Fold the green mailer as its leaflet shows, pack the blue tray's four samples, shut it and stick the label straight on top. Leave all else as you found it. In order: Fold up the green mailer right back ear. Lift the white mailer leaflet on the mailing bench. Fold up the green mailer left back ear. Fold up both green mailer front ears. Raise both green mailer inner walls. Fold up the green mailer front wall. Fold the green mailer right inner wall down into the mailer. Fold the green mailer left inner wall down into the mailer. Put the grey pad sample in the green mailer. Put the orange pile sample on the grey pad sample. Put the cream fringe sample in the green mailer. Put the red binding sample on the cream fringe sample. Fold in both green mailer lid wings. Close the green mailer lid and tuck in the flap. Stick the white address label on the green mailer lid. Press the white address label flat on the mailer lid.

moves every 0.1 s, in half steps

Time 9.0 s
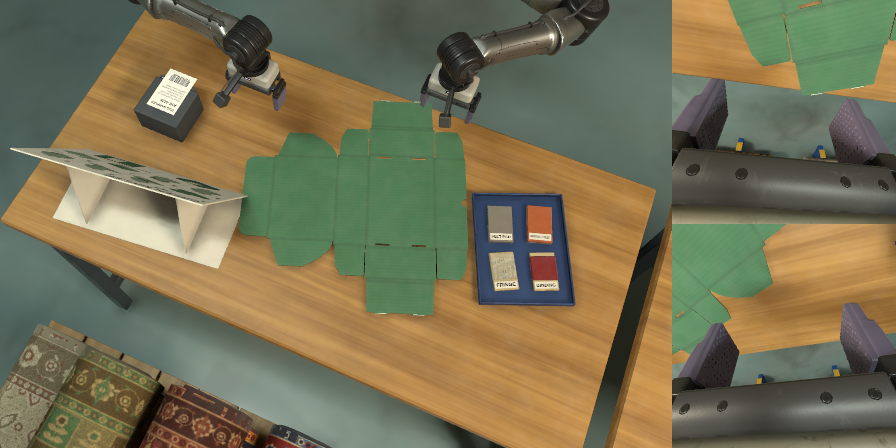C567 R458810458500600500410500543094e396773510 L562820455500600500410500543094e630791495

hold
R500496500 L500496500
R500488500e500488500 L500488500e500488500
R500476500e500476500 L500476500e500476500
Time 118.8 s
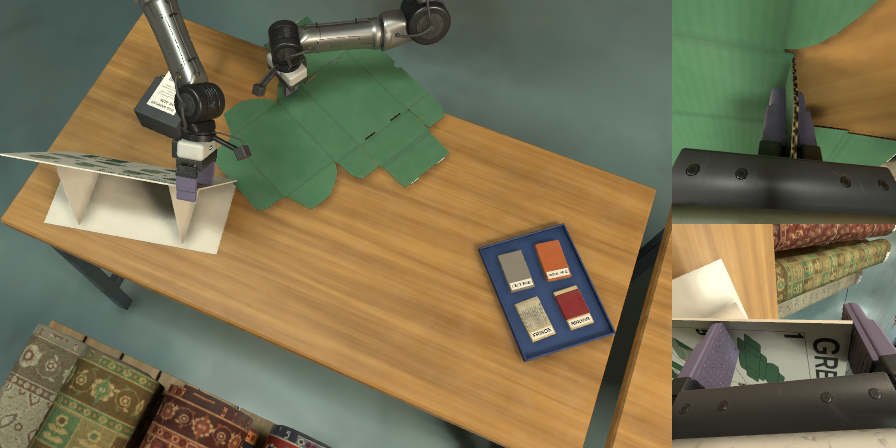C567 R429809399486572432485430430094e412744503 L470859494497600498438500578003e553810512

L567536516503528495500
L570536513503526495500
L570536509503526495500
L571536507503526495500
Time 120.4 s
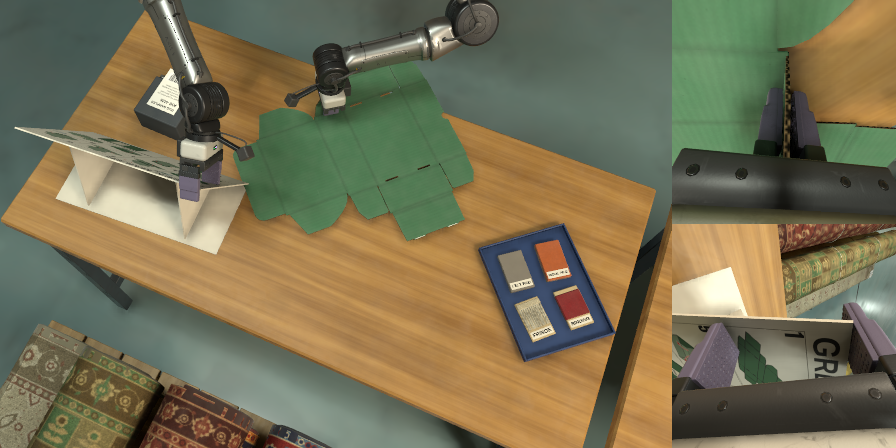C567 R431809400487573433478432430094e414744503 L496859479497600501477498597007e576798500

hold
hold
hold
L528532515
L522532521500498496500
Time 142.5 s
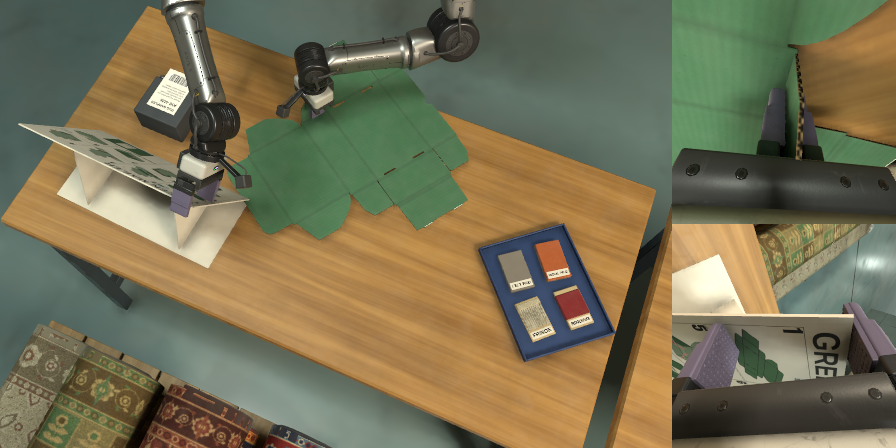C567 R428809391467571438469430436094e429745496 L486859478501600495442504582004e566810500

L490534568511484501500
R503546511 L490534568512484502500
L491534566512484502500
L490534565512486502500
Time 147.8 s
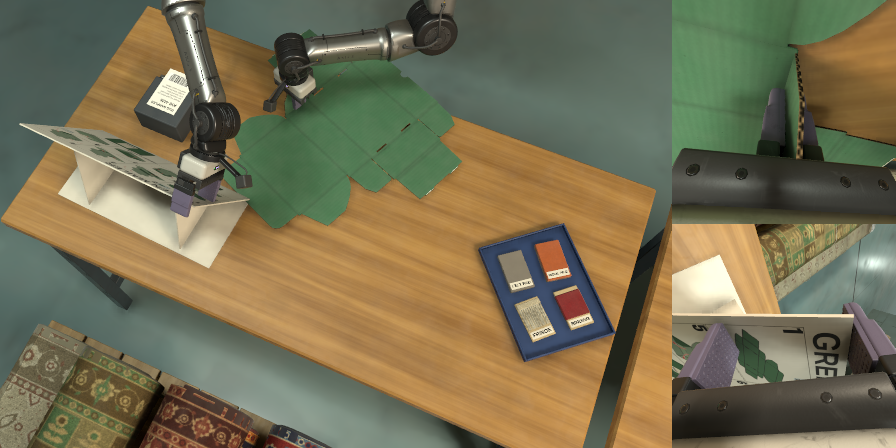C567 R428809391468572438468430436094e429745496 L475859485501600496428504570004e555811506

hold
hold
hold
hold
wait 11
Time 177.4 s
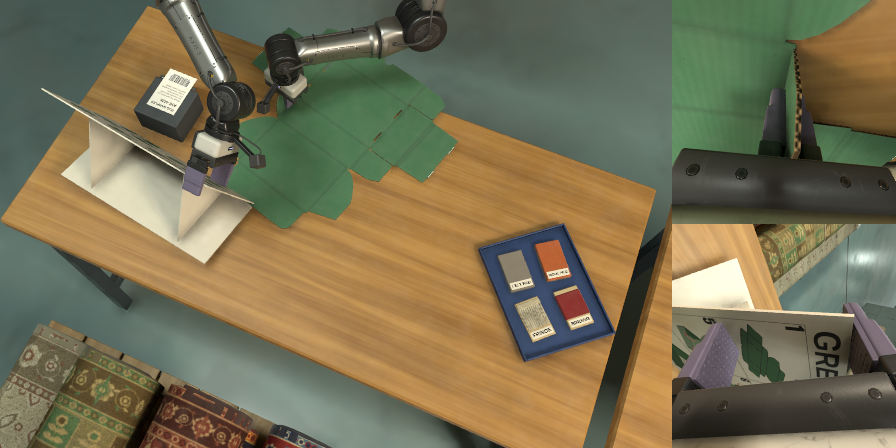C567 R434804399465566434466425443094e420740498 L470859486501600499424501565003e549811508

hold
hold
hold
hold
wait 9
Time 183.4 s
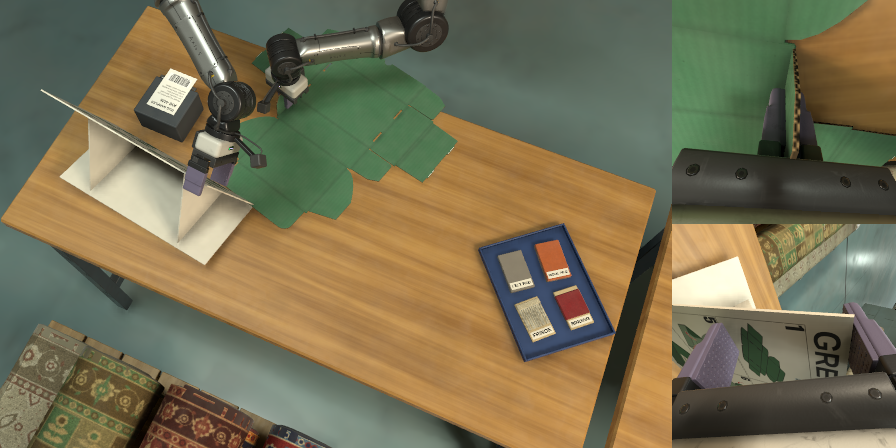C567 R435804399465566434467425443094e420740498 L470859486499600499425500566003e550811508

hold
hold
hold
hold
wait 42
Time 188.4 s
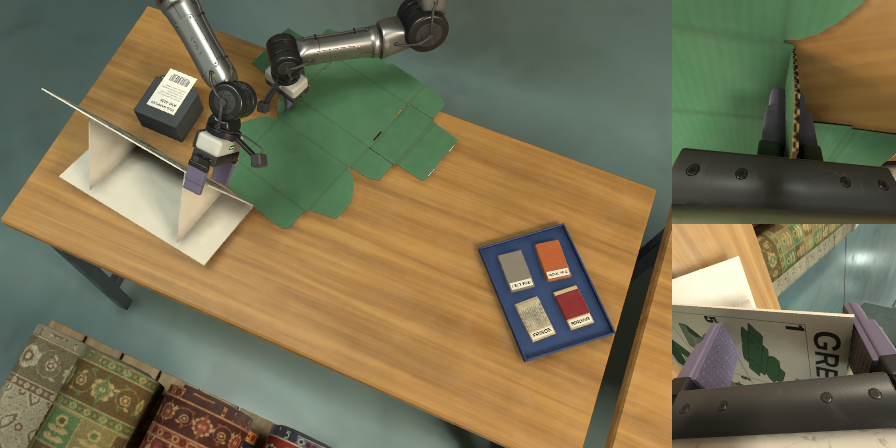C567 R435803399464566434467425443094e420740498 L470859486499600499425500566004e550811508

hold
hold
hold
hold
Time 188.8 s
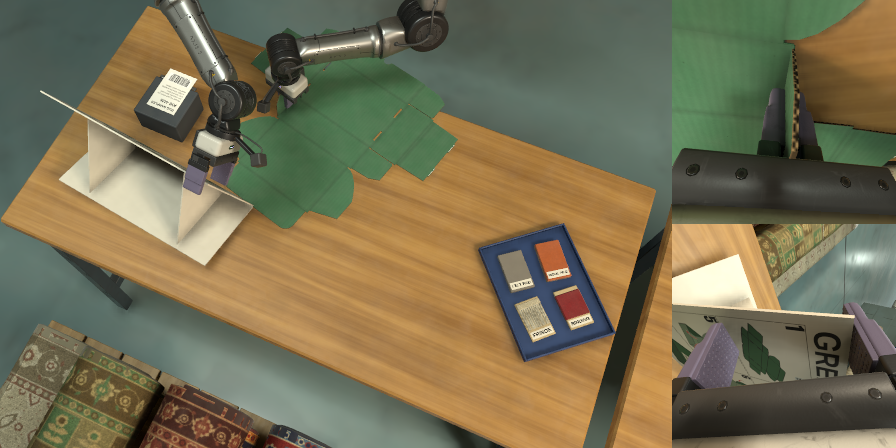C567 R435803400464566434467425443094e419740498 L470859486499600499425500566004e550811508

hold
hold
hold
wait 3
R520548522
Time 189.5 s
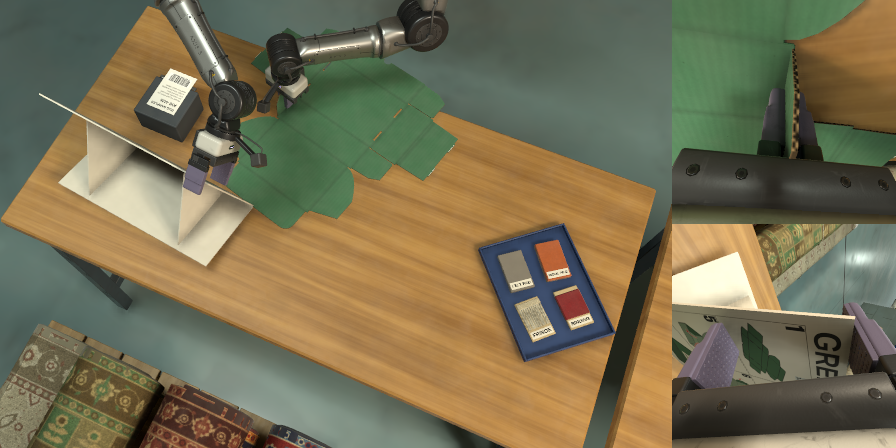C567 R435803400464566434467425443094e419740498 L470859486499600499425500566004e550811508

R515542518
R512538511
R509536505
R504536500
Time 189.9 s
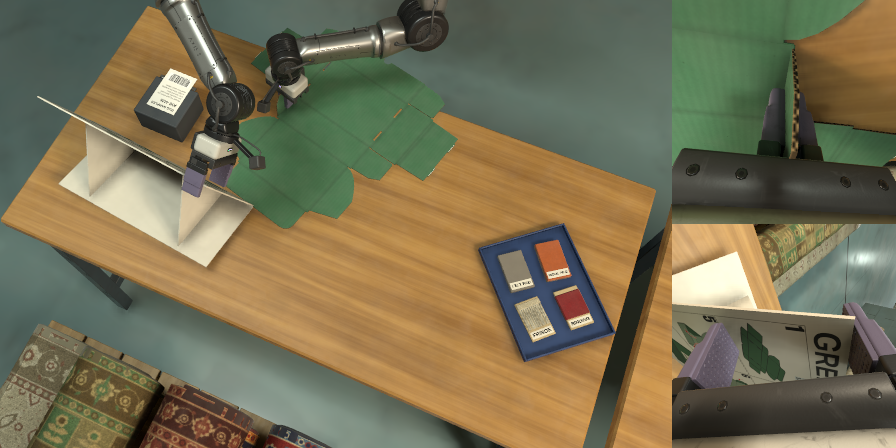C567 R434804398465567435467426442094e421740498 L470859486498600499425500566004e550811508

R501536498
R499534497
R498534499
R498534499
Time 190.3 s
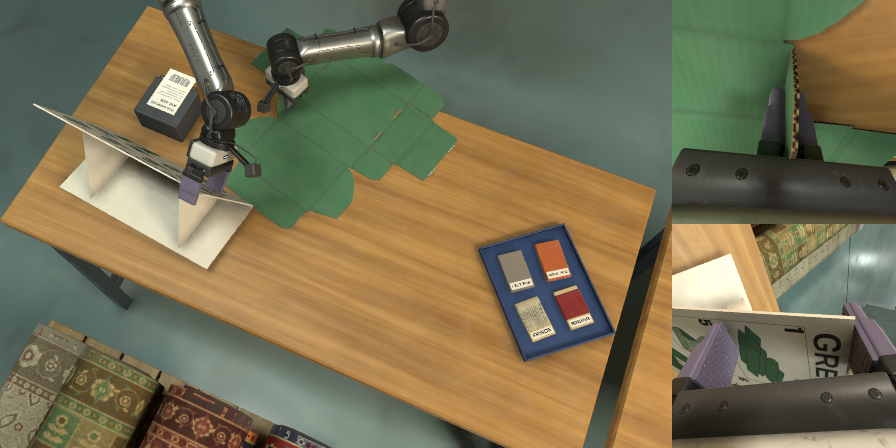C567 R432805395465568435467426441094e424742497 L470859486498600499425499566004e550811508

R498532499
R498532499 L507518504
R498532499
R497532501
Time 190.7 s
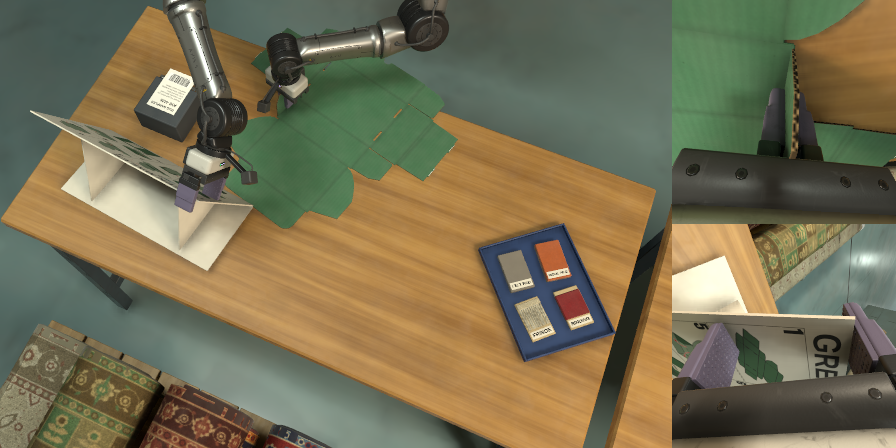C567 R430807392466569436467427440094e428745496 L470859486498600498425500566004e550811508

R497530501
R497530501
R497528501
R498528504
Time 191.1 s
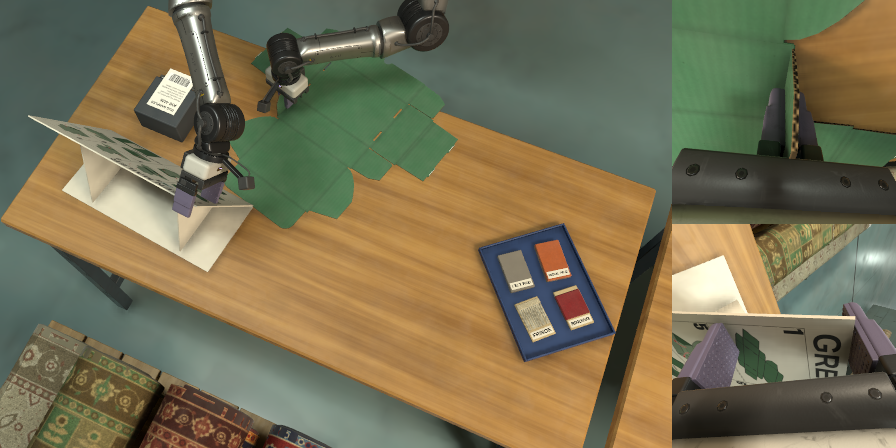C567 R429808390466571438466429438094e432747495 L470859486498600498425500566004e550811508

hold
R501524507 L505518503
hold
hold
L508518507
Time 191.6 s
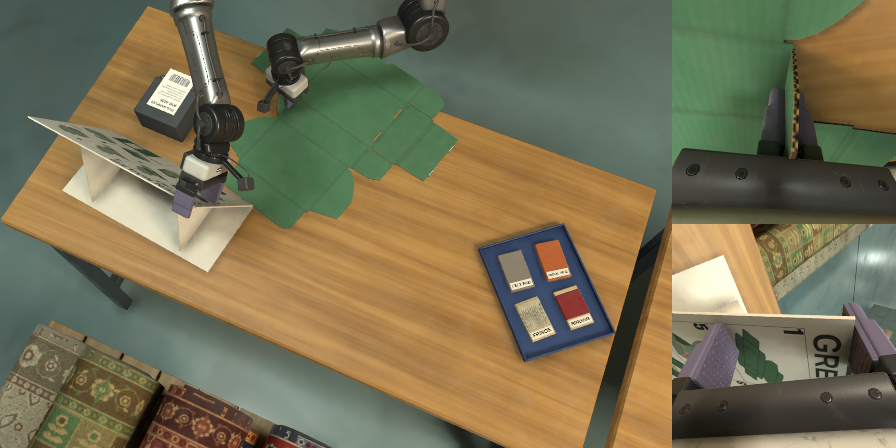C567 R429808390466571438465429438094e433747495 L470859486498600498425500566004e550811508

L512516511
R501522507 L517512519
L522508526
L523506533
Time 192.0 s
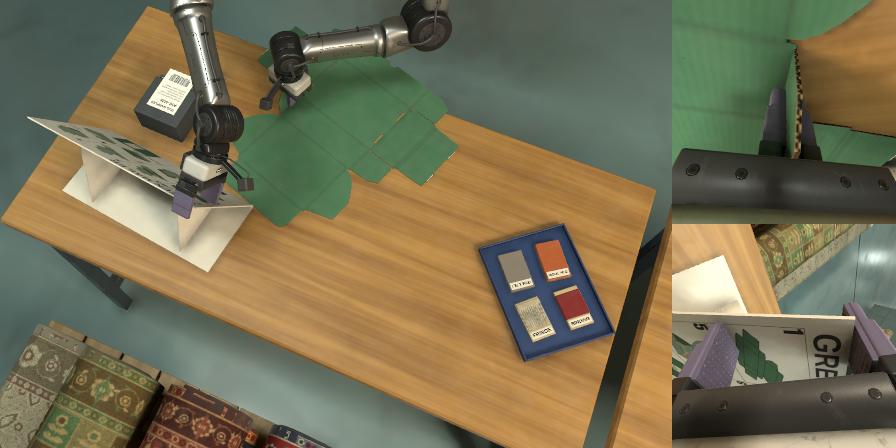C567 R429808390466571438465430438094e433747495 L472859488499600498426500568003e552812508

R502522508 L519502531
L515500527
L510500519
L507502513503500499500
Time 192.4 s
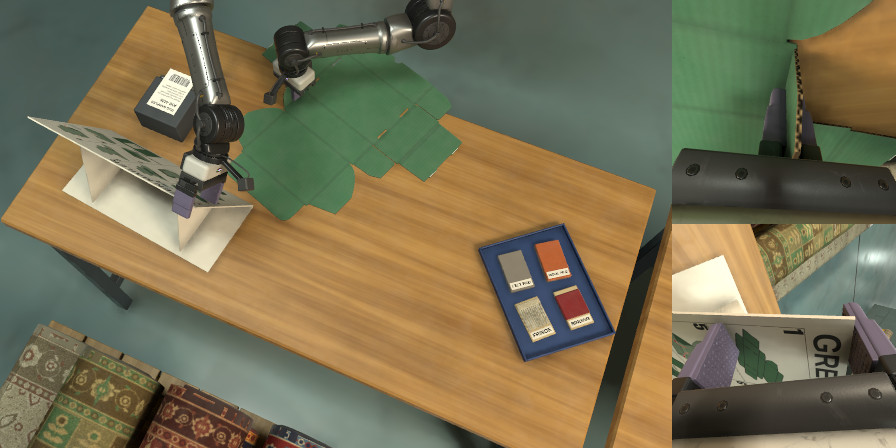C567 R429808390466571438465430438094e433747495 L474859491500600499427500568003e554813510

hold
L502502508
hold
L502502508
hold
L504502509
L505504512
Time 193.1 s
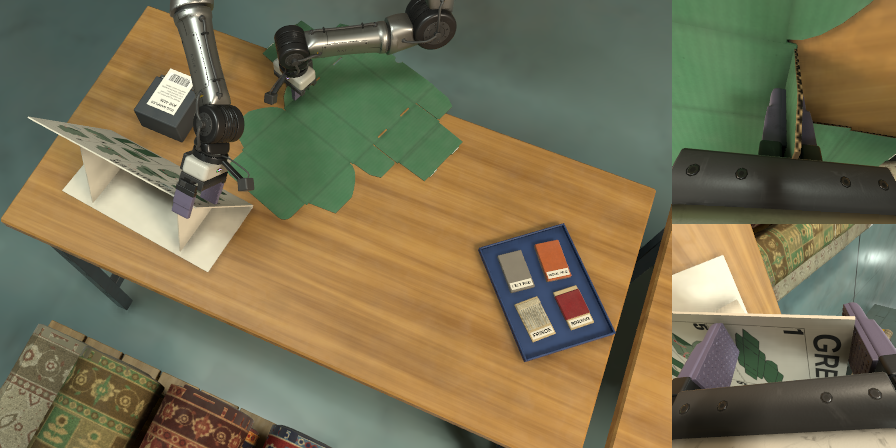C567 R429808390466571438465430438094e433747495 L475858492500600500427500568003e555813511

L504504514
L503504511
hold
hold
L509502505
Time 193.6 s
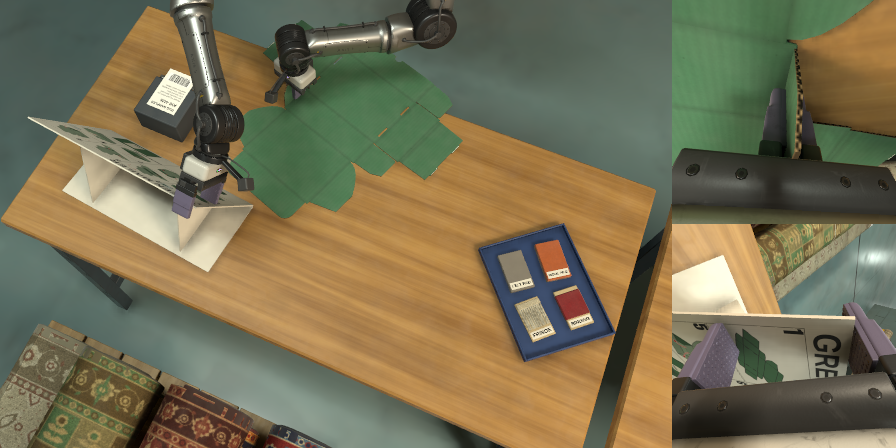C567 R429808390466571438465430438094e433747495 L475859492500600500427500568003e555813511

L515502501501498498500
L526500494501494498500
L534500487501490498500
L542500473503486499500
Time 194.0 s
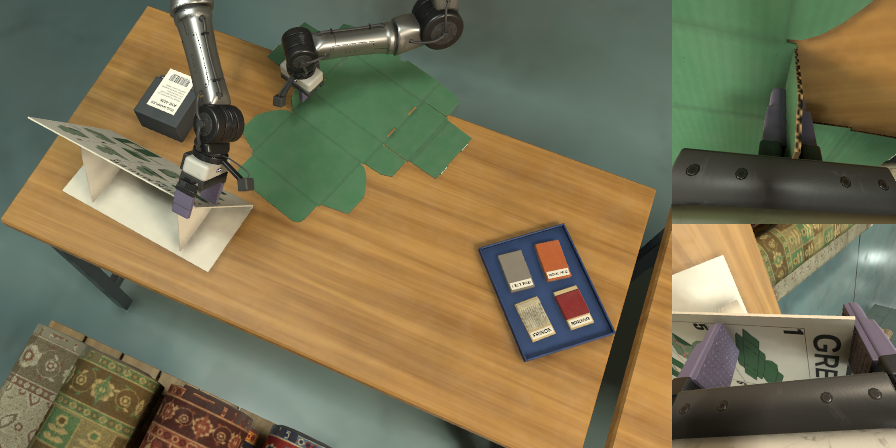C567 R429808390466571438465430438094e433747495 L480858489500600500423500564003e559813511

L545500463502482501500
L543502455500480500500
L539502450501480498500
L530502446501480498500
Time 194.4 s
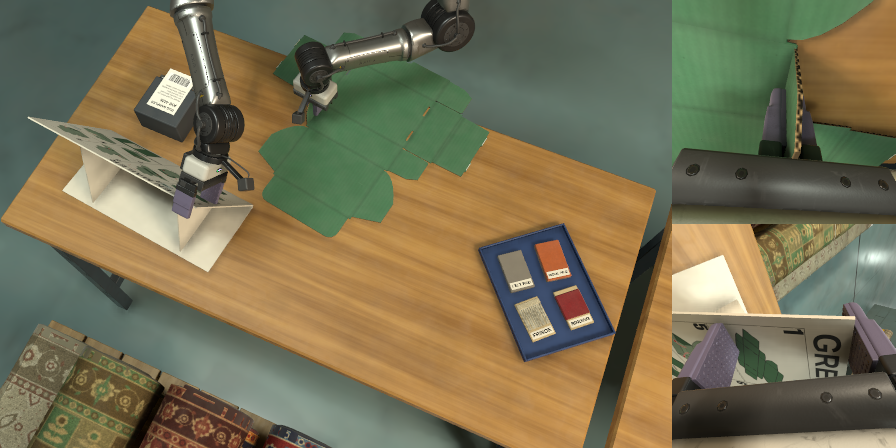C567 R429808390466571438465430438094e433747495 L488858478500600500415500553003e564813509

L524502443500480500500
L517502441500482500500
L510502440500484500500
R502522508496496503500 L500502441501486498500
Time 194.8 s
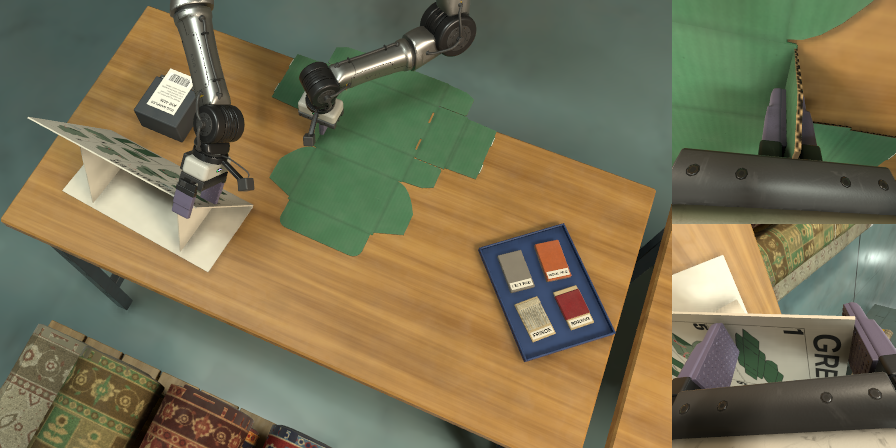C567 R429808390466571438465430438094e433747495 L491858465500600500409500542003e564811504

R502522508495494504500 L493502442501488498500
R504522509495490504500 L484500441500490500500
R504522509495486504500 L479500443500488500500
R504522509497484505500 L475502445500488500500
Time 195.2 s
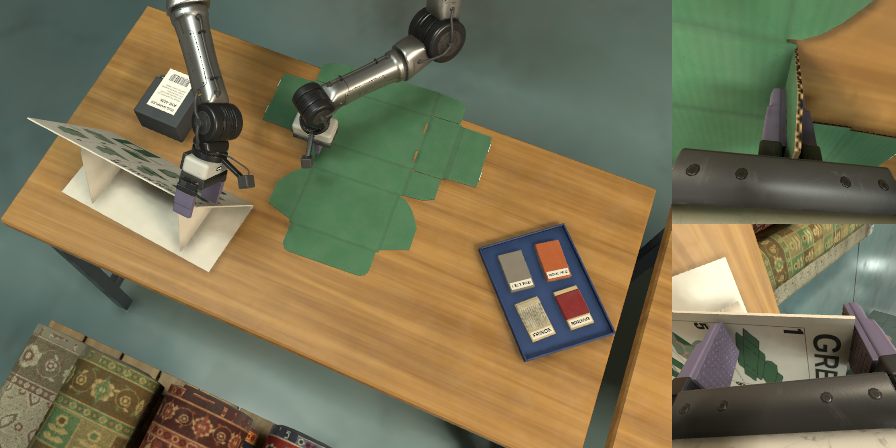C567 R430808390470571437467430437094e431747495 L487858451500600500406500534003e557808497

R504522509497482505500 L471502448500488500500
R503524511496482507500 L467502452500488500500
R503524511496482507500 L461502458500490500500
R503524511497482510500 L460504469500492500500
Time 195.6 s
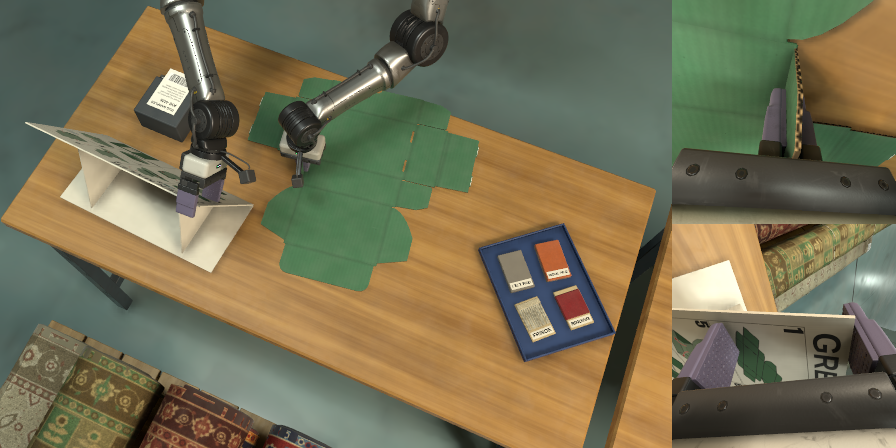C567 R431808390475571435470430435094e428746496 L481858441500600500404500527003e546802490

R500526512497482510500 L465504481500494500500
R500526512497480510500 L475504491
R500526512497480510500 L484506500
R500528512496480511500
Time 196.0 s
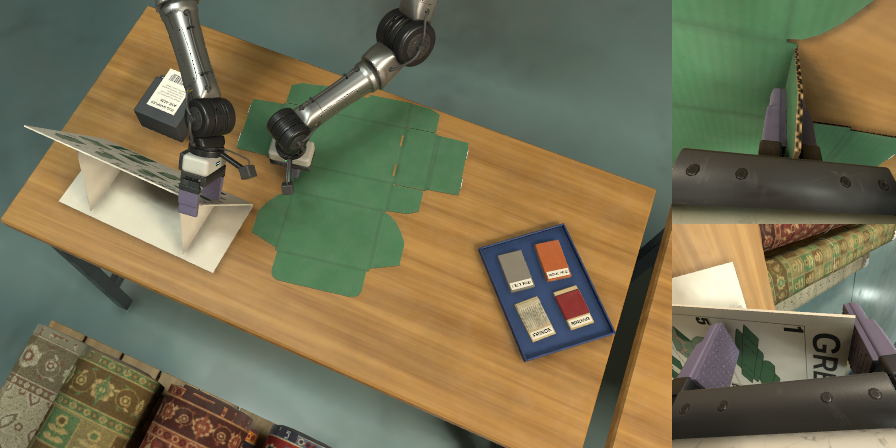C567 R432807391481572433475431433094e425745497 L474859437500600499403500524003e538798487

R500528512494480511500
R498528512496482511500
R495530513495484513500
hold
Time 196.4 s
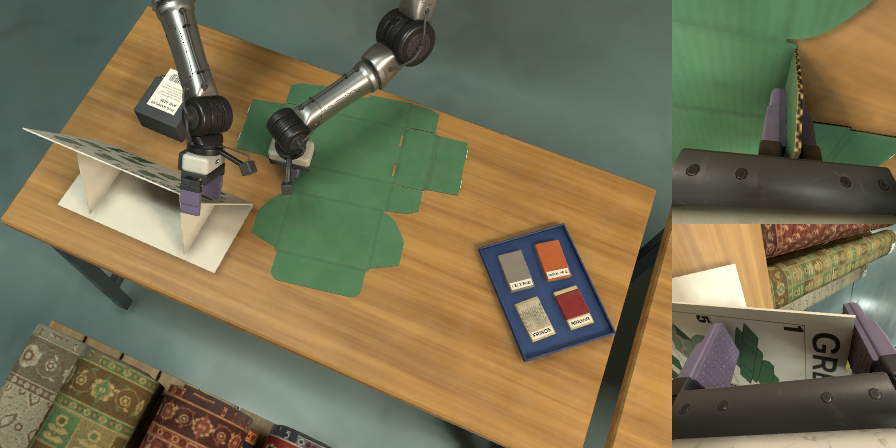C567 R432807391485572432478431431094e423745498 L474859437500600499403500524003e538798487

hold
hold
R495528509 L501504510502500501521
R493526508
R493520505
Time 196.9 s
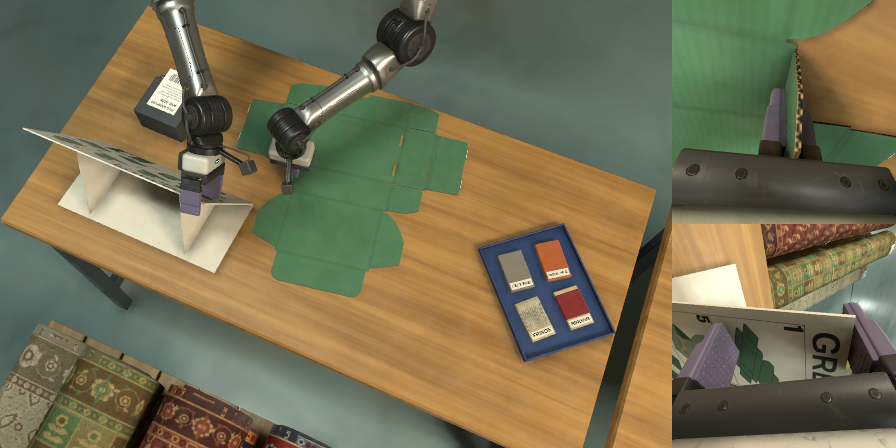C567 R432807391485572432478431431094e423745498 L474859437499600499403500524003e538798488

R493512501 L501502510501500498500
R492506498 L502490508
R492500493 L502474505
R493492492492492510500 L499448502e513496489
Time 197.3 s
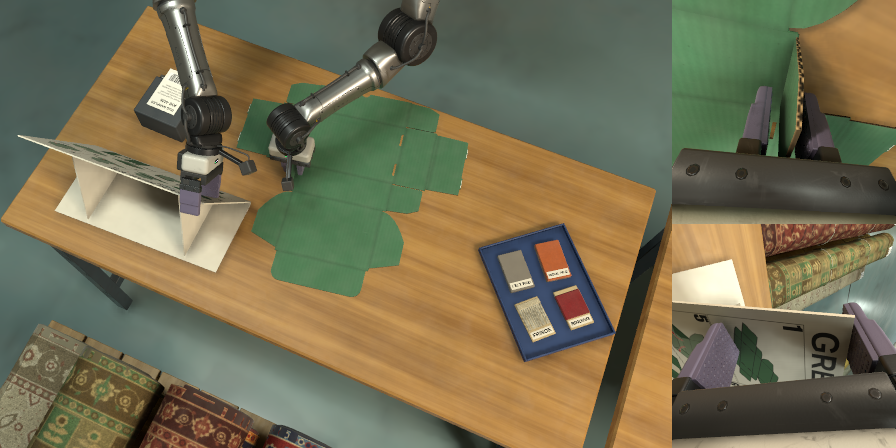C567 R432807391485572432482430431094e424745497 L475855438500600500403500524024e539799487

R496484491 L498428499e515494485
R499474502 L506422497500502500500
R504466518 L521432495503504499500
R507458533e446454516 L554456489503510499500
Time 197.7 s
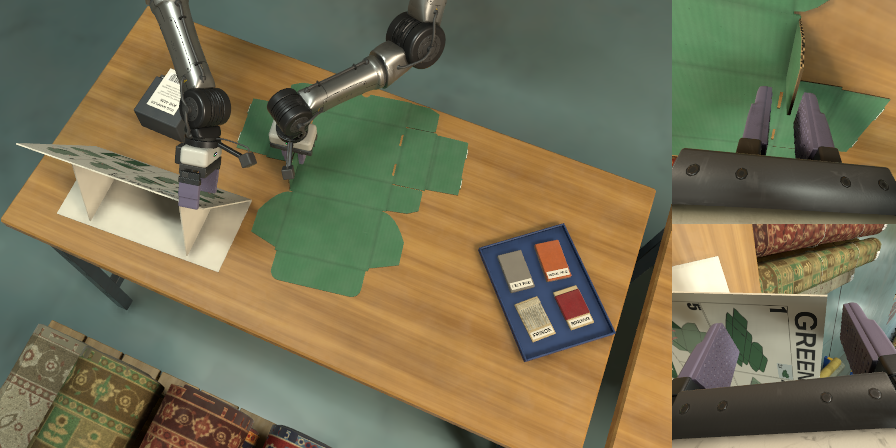C567 R432801393484569430485428432094e420741498 L477840438500600500403500526024e543798485

R507456541500500500500 L586480481500516500500
R512462541501504498500 L610496478500518500500
R514476542503508495460 L614498480500518500500
R511490538502516492460 L612498479501518498500
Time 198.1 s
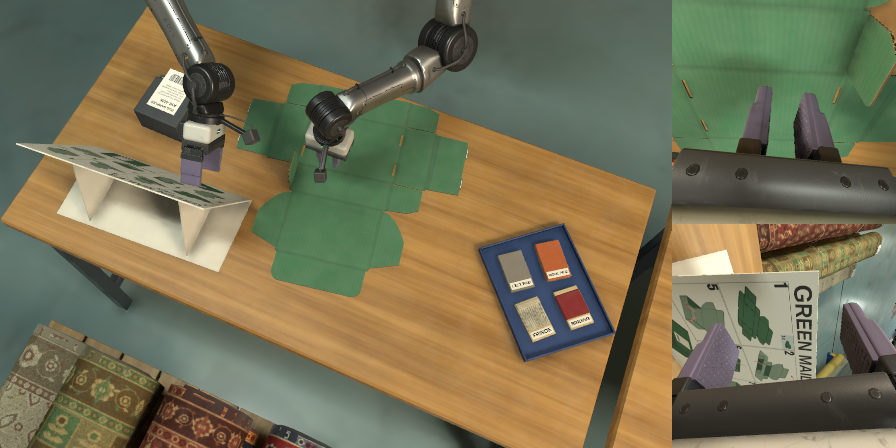C567 R434794401483570431481429432094e410733502 L499838433500600500408500538024e561800483

R509504534504524489460 L611498476501518498500
R512516532506530485500 L611498476502518501500
R514524533506532485461 L613498477500518500500
R514530533506534485500 L613498477500518500500
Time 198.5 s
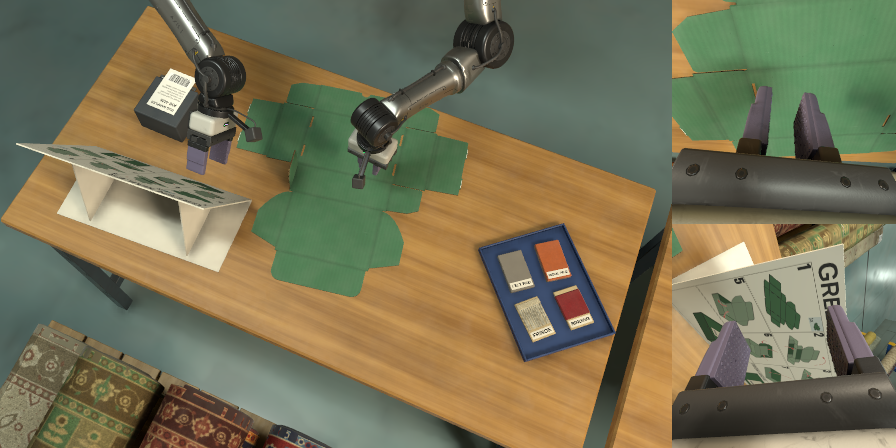C567 R437798408476574437460434436067e408735503 L522838429500600500413500550024e580799483

R512530532507534483500e509514496 L612498479500518500500
R513530530507534483500 L610496478500518500500
R513528530506534485500 L605498480501518498500
R514530533506534485500 L582498483500514500500
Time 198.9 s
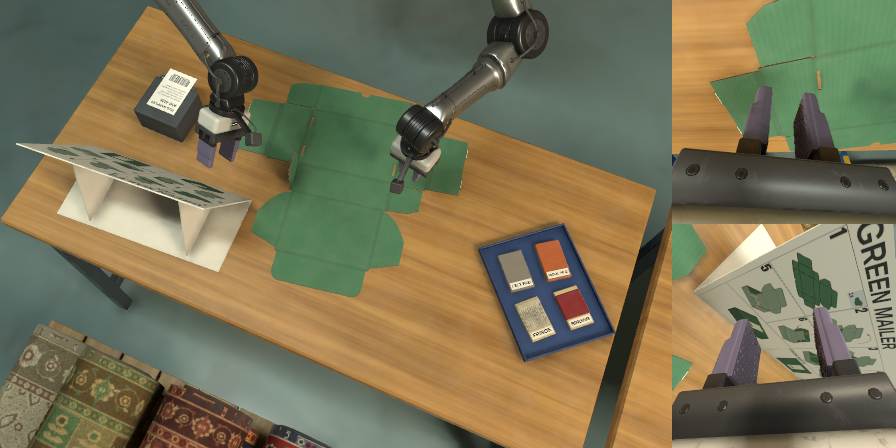C567 R439803415471580447438442447050e410739503 L545837424500600500421500561024e598794484

R514528533506534485500 L557500488500510500500
R514528533507534483500 L526500494
R513528530505534482500 L510500499
R514530533504534484500 L500500500
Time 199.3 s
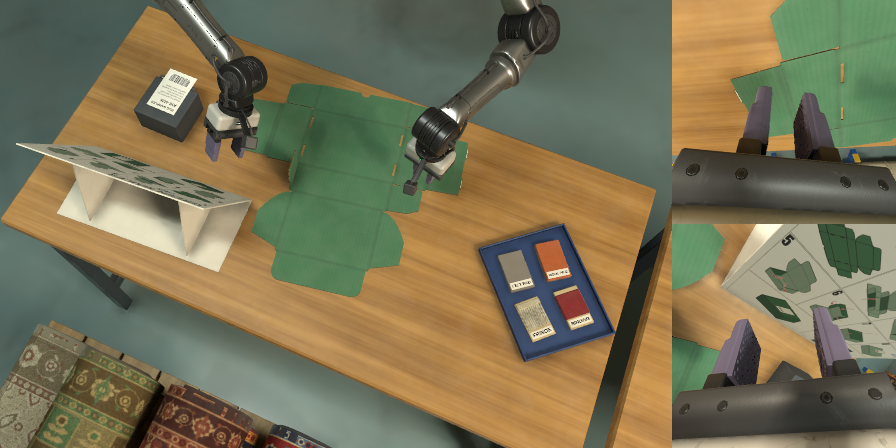C567 R442809421469585458420453462050e411743504 L550837423500600500423500563024e603792485

R514530533506534485500
R517528532507534483500e506518501
R515526531507534483500
R514528533506534485500
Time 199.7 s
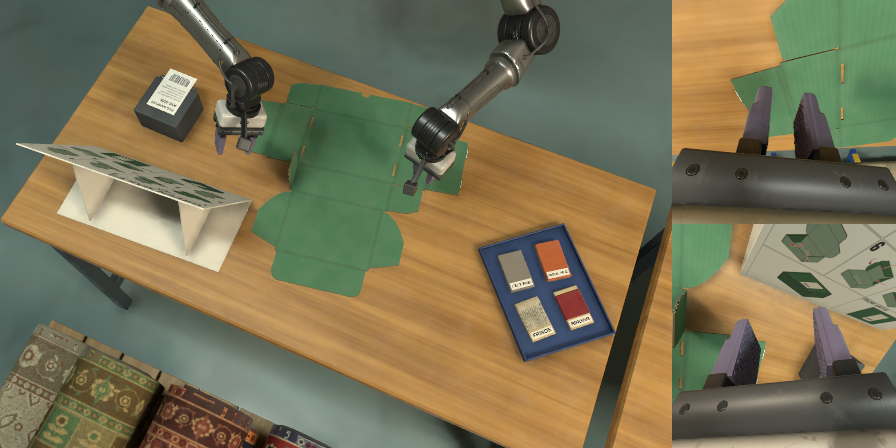C567 R445815428471591470409464482050e412748504 L550837423500600500423500563024e603792485

R514528533506534485500
R515528531504534484500
R515528531505534482500
R517528532507534483500
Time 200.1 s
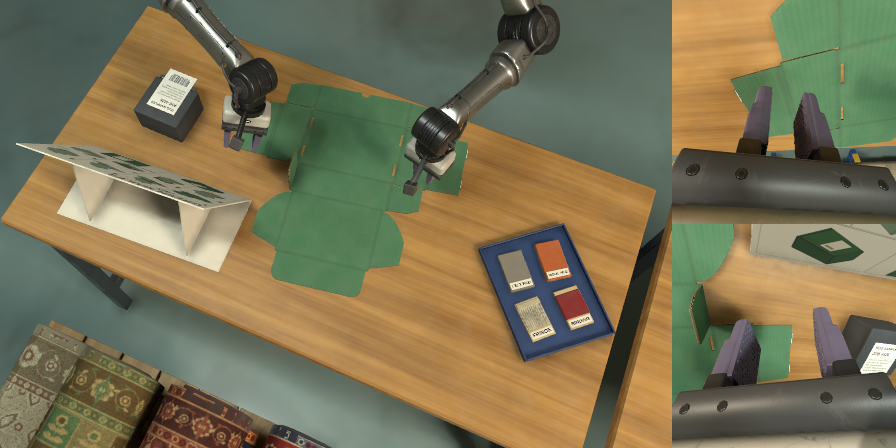C567 R448821435475595480403476504050e412753506 L550837423500600500423500563024e603792485

R516528534506534485500
R517528532506534485500
R517528532507534483500e499522511
R518526530505534482500e496522511
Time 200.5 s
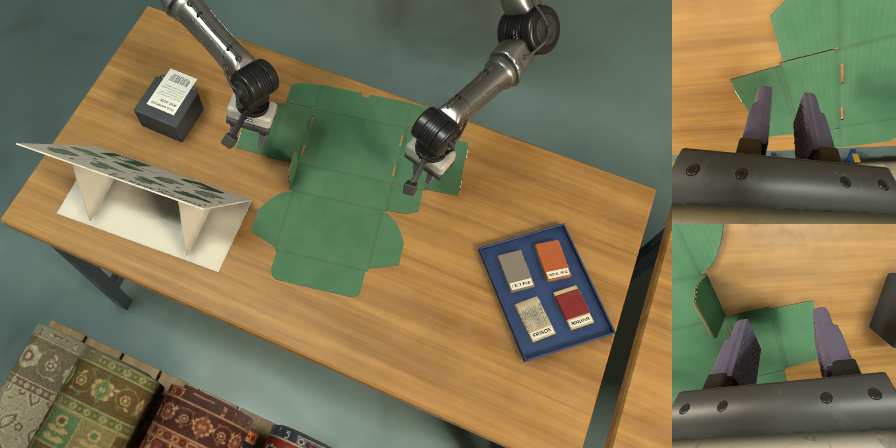C567 R452826441483598490405486527050e412759508 L550837423500600500423500563024e603792485

R518526530504534484500e497526514
R517528532506534485500e498528517
R517528532507534483500e497526519
R517526532505534482500
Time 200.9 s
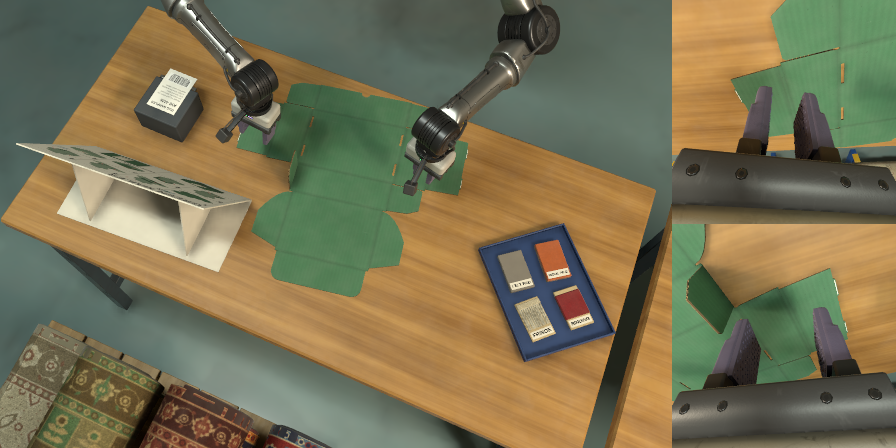C567 R455832448492600497413495550050e411764512 L550837423500600500422500563024e603792485

R516524529504532484500
R513520523504524489500
R508514514504518493500
R503506506
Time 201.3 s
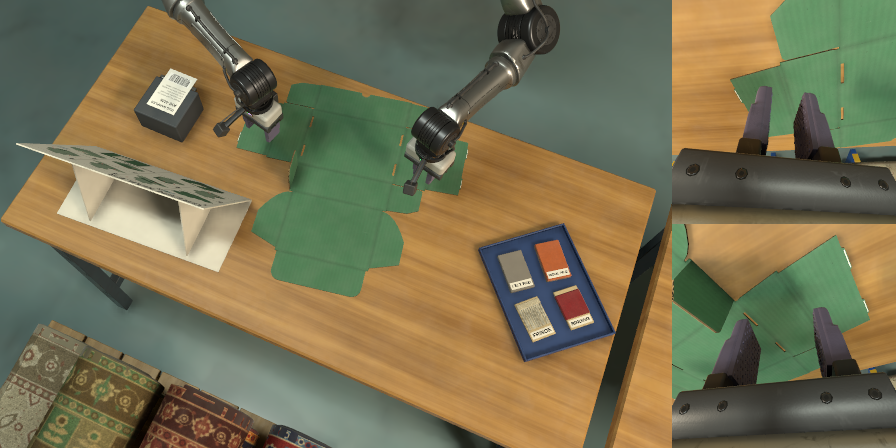C567 R458835452499600500423500563050e410769515 L550837423500600500423500563024e603792485

hold
hold
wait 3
L499498497
L498498495
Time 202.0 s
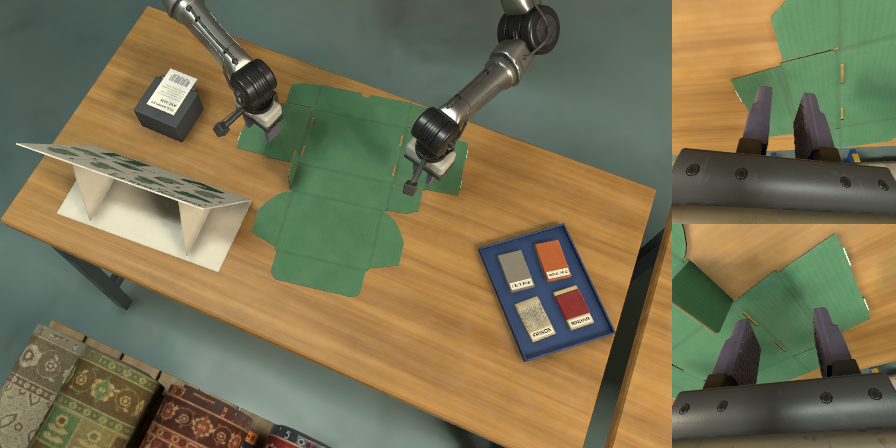C567 R458836452499600500422499563050e410769515 L550837423500600500423500563024e603792485

L498498495
hold
hold
hold
B501507499
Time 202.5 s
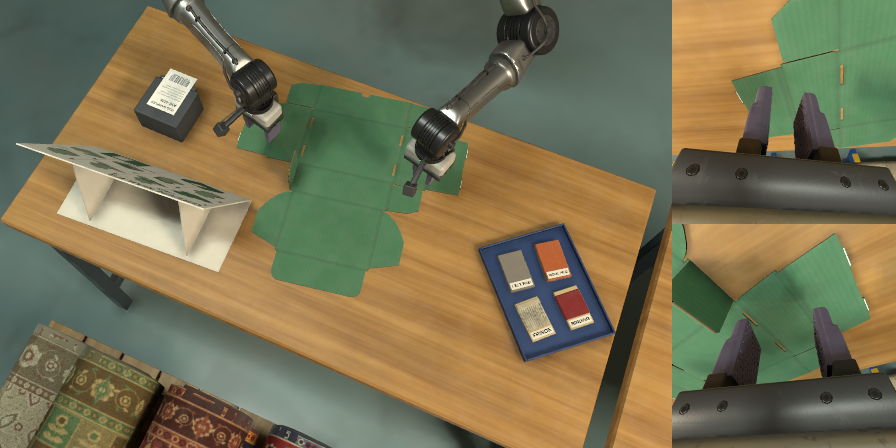C567 R458836452499600500422499563050e410769515 L550837422500600500423500563024e603792484

B501521496
B500538493
B500551490
R510502499 B501557489
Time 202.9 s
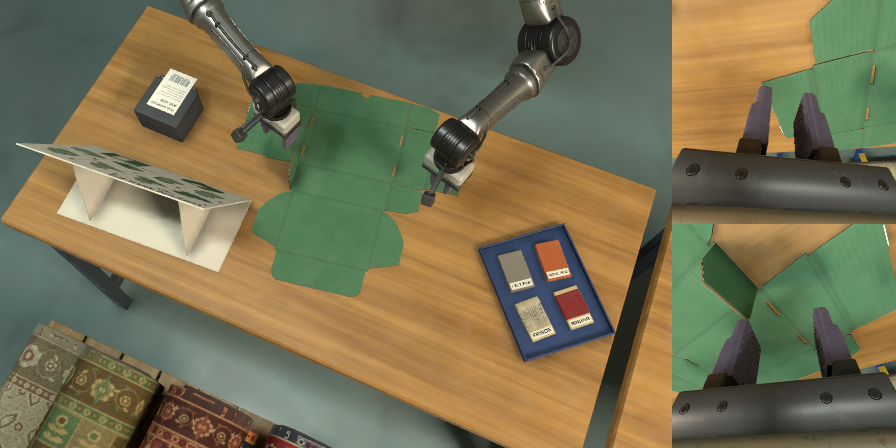C567 R470836447500600500424500565050e422769512 L562837415501600500424500565024e613792478

B500558489
L496500498 B499553490
B499543492
B500529494
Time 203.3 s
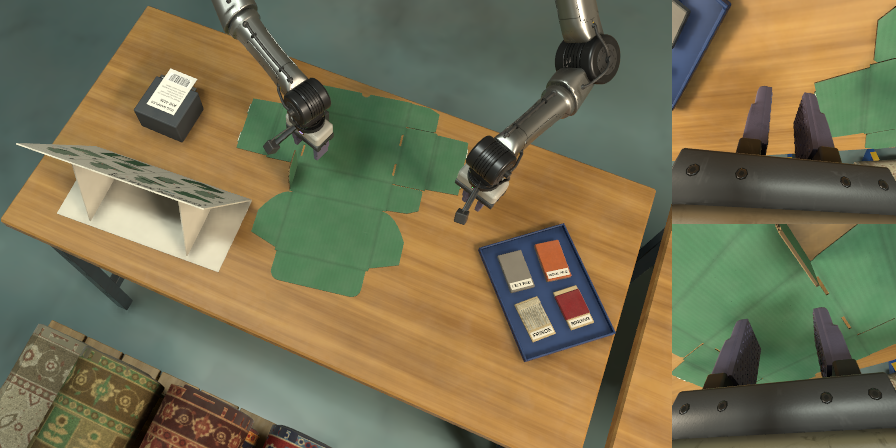C567 R487836440500600500426500567050e440769506 L577836405501600500426500567024e631792466

R493498501500500500500
hold
hold
hold
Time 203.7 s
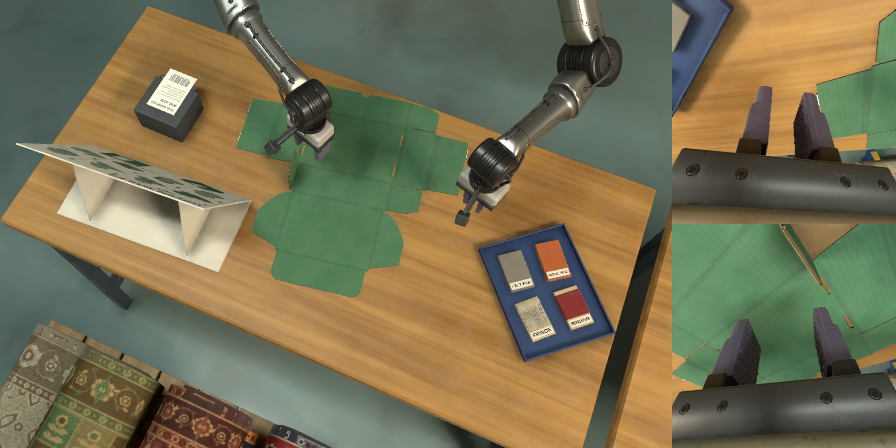C567 R486836440500600500426499567050e443769505 L576837405500600500426500567024e633792464

hold
hold
hold
hold
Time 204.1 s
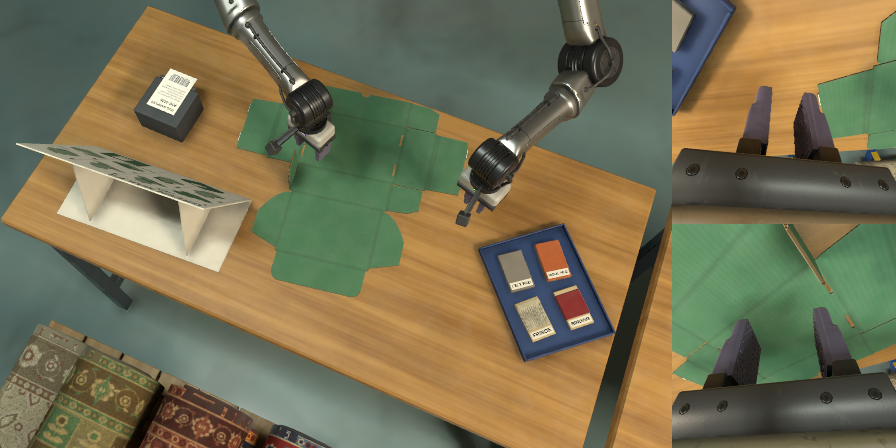C567 R487836440500600500426500567050e443769505 L577837405500600500426500567024e633792464

hold
L512504495500506500500
L524512490500512500500
L543522485500522500500
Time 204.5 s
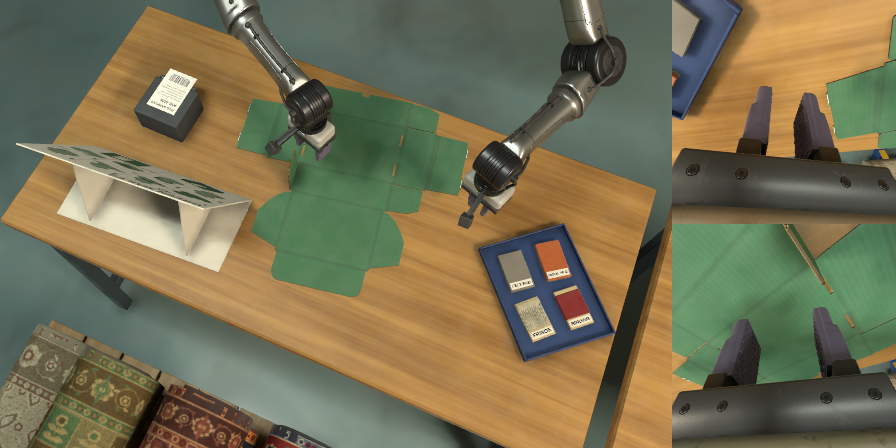C567 R487836440500600500426500567050e443769505 L580838404500600500430500571024e634791464

L557528479500532500500
L566532475500536500500
L569532474500536500500
L566534475500536500500
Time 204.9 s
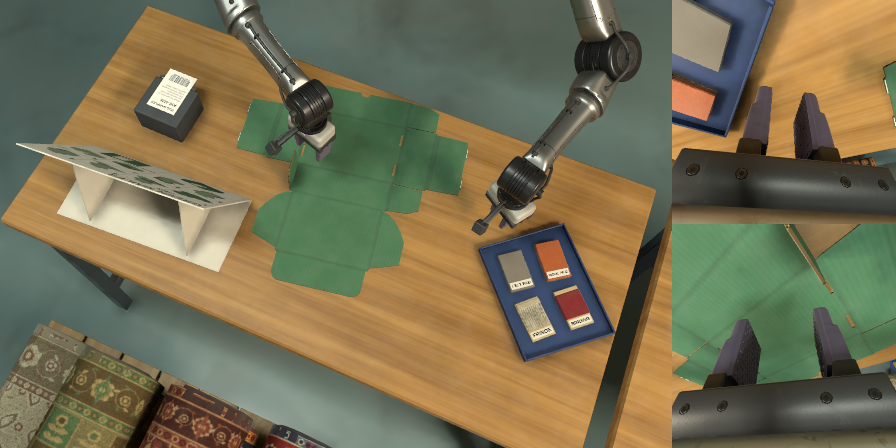C567 R487836440500600500426500567050e443769505 L593845398500600500450500587024e640787464

L566534475500536500500
L558536477500532500500
L549534481500526500500
L528534490500516500500
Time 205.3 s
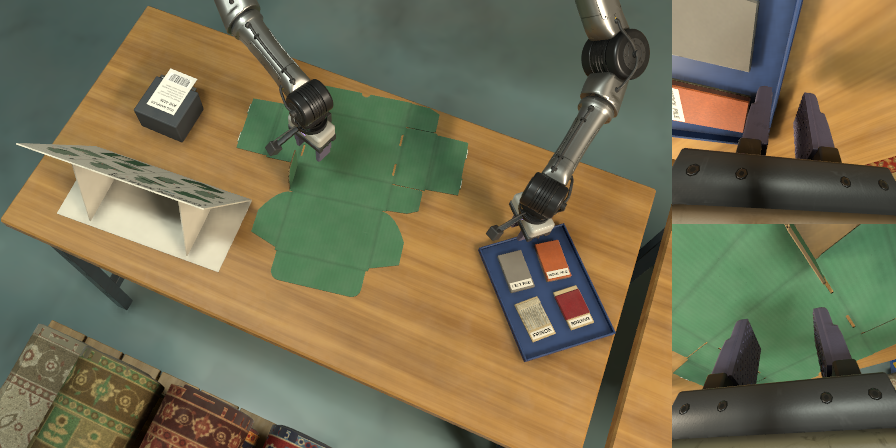C567 R487836440500600500426500567050e443769505 L605852394500600501470499595024e643785463

L511530497
L500518500
L498506499
hold
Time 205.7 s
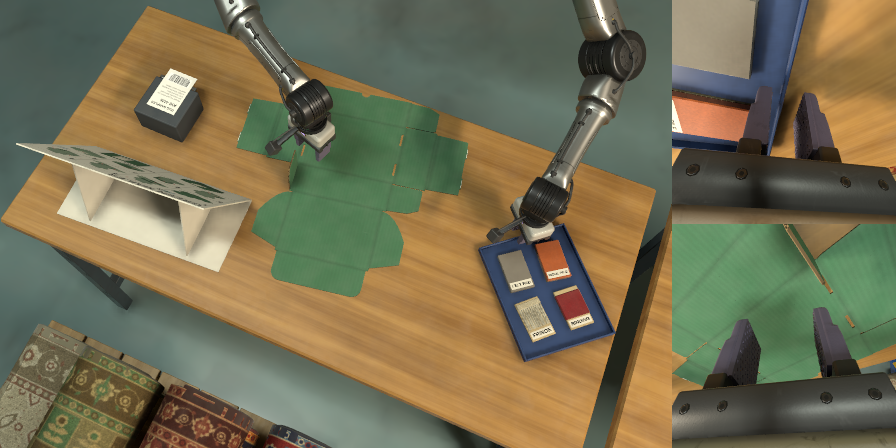C567 R487836440500600500426500567050e443769505 L605855394500600501471499596024e642785463

hold
L500504500
L500510500
L500516500
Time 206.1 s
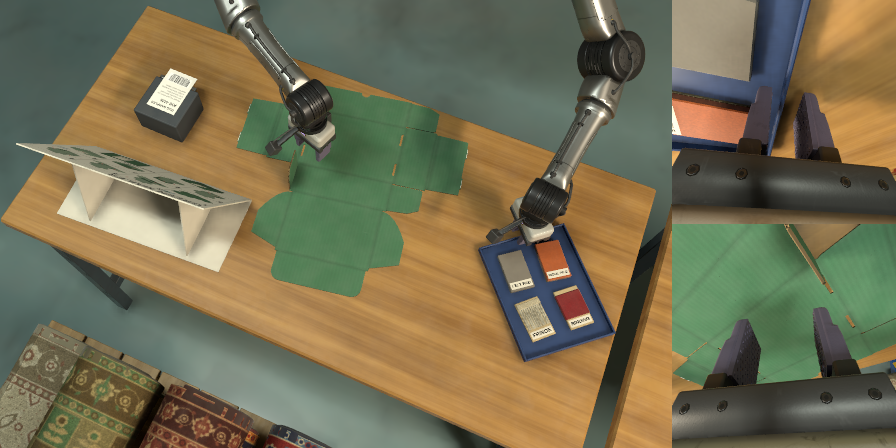C567 R487836440500600500426500567050e443769505 L605857394500600501471500596024e641786463

L500520500
L500518500
L498512499497502501500
L500506500
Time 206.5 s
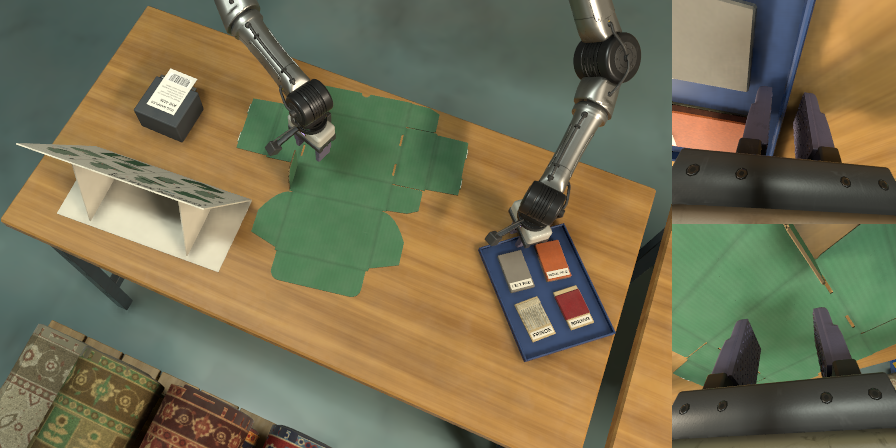C567 R487836440500600500426500567050e443769505 L605860394500600500471500596024e640787463

L502502501500500500500
hold
L498500499500500500476
L498500499
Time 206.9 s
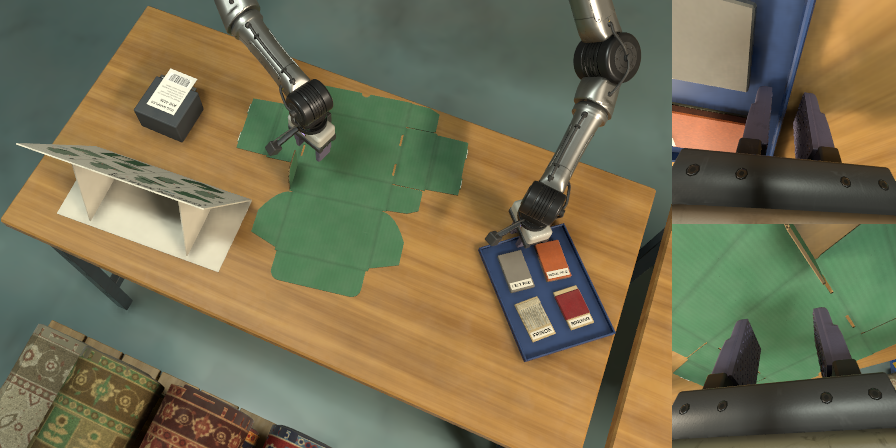C567 R487836440500600500426500567050e443769505 L605860394500600500471500596024e640787463

L500500500
hold
hold
hold
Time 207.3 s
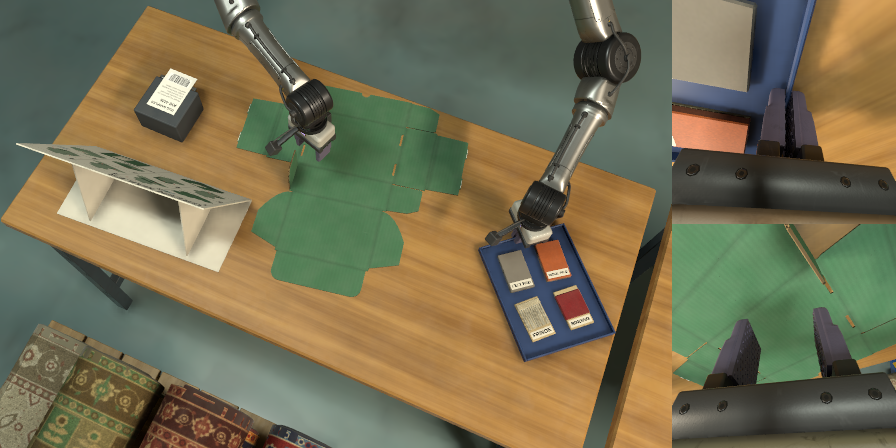C567 R487836440500600500426500567050e443769505 L605860394500600500471500596004e640787463

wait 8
L499500502
L500500504
L500500509500502500500
L501500514500504500500
